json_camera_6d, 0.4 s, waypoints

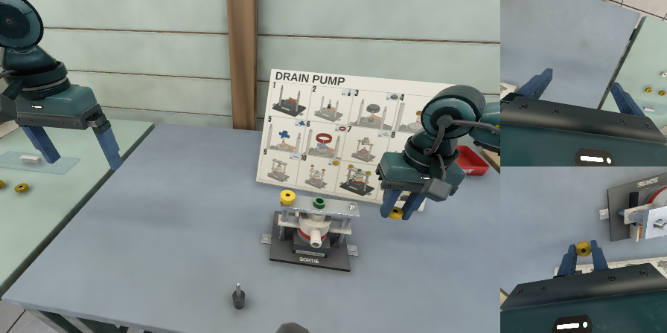R 280 86 471, 0 78 63, -99 -10 12, 26. L -288 -15 420, 0 77 63, -99 -9 12, 110. Base. Head 9 39. Camera 1269, 0 -77 -63
{"right": {"position": [0.280, 0.086, 0.471], "rotation": [-0.157, 0.620, -0.769, -0.988, -0.102, 0.119], "gripper": 0.026}, "left": {"position": [-0.288, -0.015, 0.420], "rotation": [-0.150, 0.625, -0.766, -0.989, -0.094, 0.117], "gripper": 0.110}, "base": [0.000, 0.000, 0.000], "head": [0.151, 0.685]}

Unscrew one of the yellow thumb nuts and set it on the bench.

{"right": {"position": [0.321, 0.124, 0.510], "rotation": [-0.416, 0.576, -0.704, -0.909, -0.261, 0.324], "gripper": 0.000}, "left": {"position": [-0.288, -0.015, 0.420], "rotation": [-0.150, 0.625, -0.766, -0.989, -0.094, 0.117], "gripper": 0.110}, "base": [0.000, 0.000, 0.000], "head": [0.151, 0.685]}
